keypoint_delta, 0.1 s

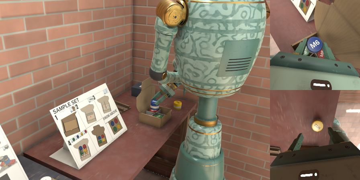R 297 663 1643, 1 100 3, 96 0 -28, 85. L 134 646 1446, -71 67 -20, -27 0 96, 53. Base. Camera 784, 1 37 93, 100 -1 0

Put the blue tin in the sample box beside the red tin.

R510517497500501500500501500 L500500500503500490497500510 B500500500
